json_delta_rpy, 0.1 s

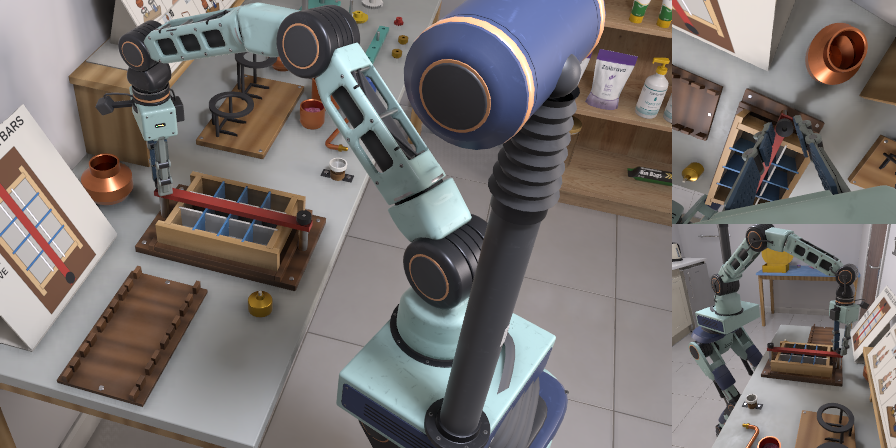R 646 -12 872, 1 0 -100, 87 -49 1, 35. Base. Camera -269 748 1807, 42 -62 -67, -80 -60 6

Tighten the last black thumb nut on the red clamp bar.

{"arm": {"rotation": {"roll": 0.0, "pitch": 0.0, "yaw": 11.7}}}
